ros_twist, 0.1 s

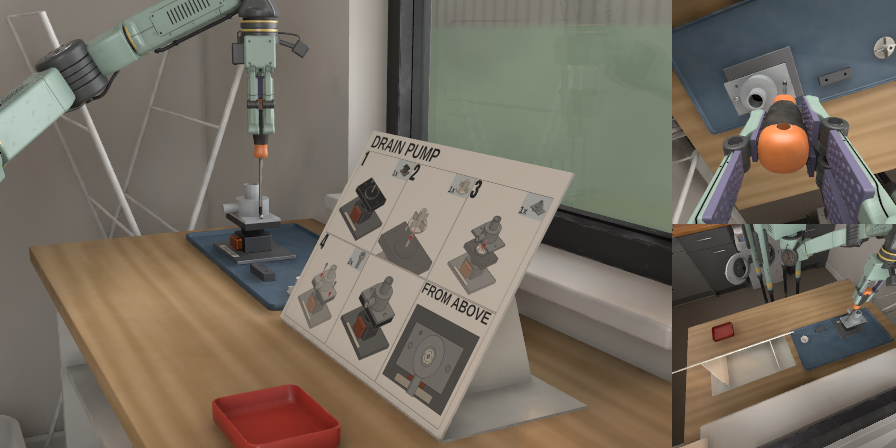R 759 -3 250, 0 0 -100, -51 -86 0, 31. Base. Camera -21 -1272 403, 58 78 -22, 80 -60 0

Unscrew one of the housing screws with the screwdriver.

twist: {linear: {x: 0.002, y: -0.002, z: 0.004}, angular: {x: 0.03, y: 0.00, z: -2.24}}
gripper: {position: 0.000}
cmd_vel: {linear: {x: 0.000, y: 0.000}, angular: {z: 0.00}}
